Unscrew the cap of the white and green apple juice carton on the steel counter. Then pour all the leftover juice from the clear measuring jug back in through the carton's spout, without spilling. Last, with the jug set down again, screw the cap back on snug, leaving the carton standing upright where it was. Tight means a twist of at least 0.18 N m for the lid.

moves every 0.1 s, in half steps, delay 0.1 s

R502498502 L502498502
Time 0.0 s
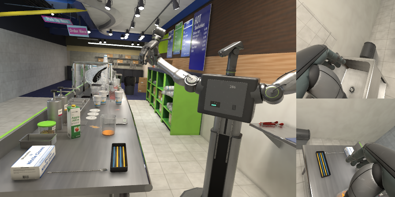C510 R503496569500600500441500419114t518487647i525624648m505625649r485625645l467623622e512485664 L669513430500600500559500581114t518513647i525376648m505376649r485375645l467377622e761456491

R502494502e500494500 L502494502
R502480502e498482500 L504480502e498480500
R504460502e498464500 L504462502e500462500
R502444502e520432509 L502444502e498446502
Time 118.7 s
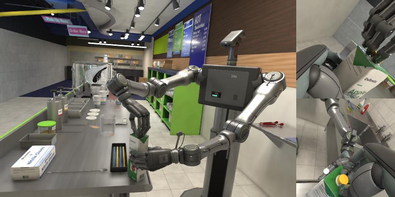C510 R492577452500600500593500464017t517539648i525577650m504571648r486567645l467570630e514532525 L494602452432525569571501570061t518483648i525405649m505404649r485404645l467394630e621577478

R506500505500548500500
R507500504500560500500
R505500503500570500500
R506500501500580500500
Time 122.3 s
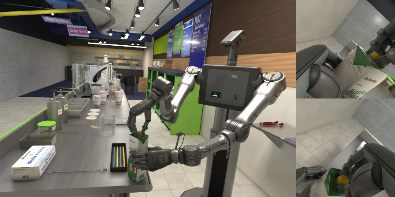C510 R493577453500600500407500463016t516539648i527575650m504572648r486567645l467570630e538574528 L494602452432525569572500570061t518483648i525404649m505404650r485403645l467394630e620576477

R504498502500500500500
hold
hold
Ri497480493
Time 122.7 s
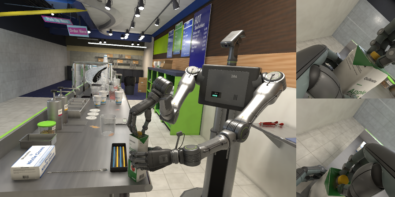C510 R493577453500600500408500462016t517539648i527575650m504572648r486567645l467570630e538575529 L494602452432525569572500570061t518483648i525404649m505404650r485403645l467394630e620576477

Rt511520493i498488496m501495498
Rt502503500i500498500m500499500
Rt500499500i500501500m500501500r500501500l500501500 Lt503464492
hold
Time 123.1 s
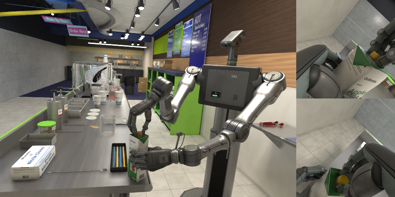C510 R493577453500600500408500462018t517538648i527575650m505572649r486567645l467570630e538575529 L494602452432525569572500570061t518483648i525404649m505404650r485403645l467394630e620577477

R502498501t501500500i500501500m500501500r500502500l500502500
Ri500501500m500501500r500502500l500502500
Rt501497500i500504500m500504500r500505500l500505500
Rt502493499i499508499m500508500r500510500l501509500
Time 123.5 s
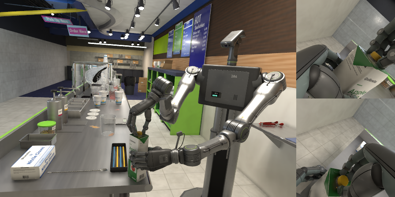C510 R493577453500600500407500463022t516536649i527577650m504573649r486569645l467571630e538574528 L494602452432525569571500570061t518483648i525404649m505404650r485403645l467394630e620577478

Rt503489499i499509499m500511500r500513500l500513500
Rt502491499r500513500l501510500
Rt500496500i499502500m500504500l500508500
Ri499499500
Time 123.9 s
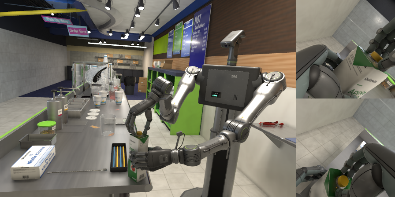C510 R493577453500600500407500463041t518526648i526586649m504584649r486582645l468584630e538574528 L494602452432525569571500570061t518483648i525405649m505404650r485404645l467394630e620577478

Rt500501500 Lt502478497i499513499m500508499r500503500
Lt500496500i500502500m500501500r500501500
Rt500501500m501500500 Lt500501500i500499500m500499500r500499500
Ll500499500
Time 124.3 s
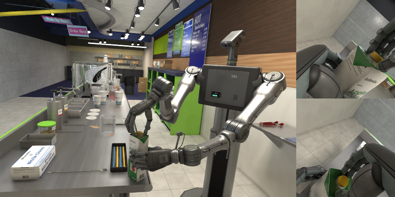C510 R493577453500600500407500463041t518526648i525585649m504585649r486586645l468588630e538574528 L494602452432525569571500570062t518484648i525404650m505404650r485403645l467394630e620577478

Lt500499500i500499500m500499500r500499500l500498499
Lt500499500i500499500m500499500r500498500
Lt500503500i500496500m500496500r500496500l500495498
Lt500508500i500492500m500493500r500493500l500492497
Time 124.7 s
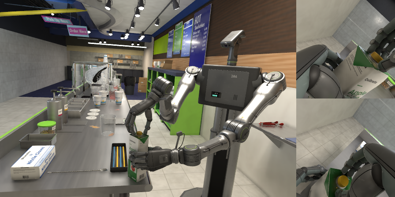C510 R493577453500600500407500463040t518527648i525585649m505585649r486586645l468588630e538574528 L494602452432525569571500570067t518486648i525402650m505402650r485402645l468396631e620577478

Lt500511499i500491499m500491499r500491500l500492497
Lt500507500i500494500m500495500r500494500l500492497
Lt500502500i500499500r500498500l499493497
Lt500499500m500501500l499493497
